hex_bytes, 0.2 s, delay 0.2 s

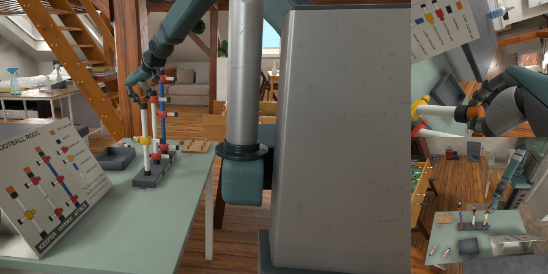R -228 180 1085, 9 86 50, -98 -1 20, 12, tips 11 31 123, 25 56 124, 3 60 125. Base. Camera 504, 0 28 96, 100 0 0

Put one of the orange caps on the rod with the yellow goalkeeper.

800800800800800800FEC800800800800800800800800800800800800
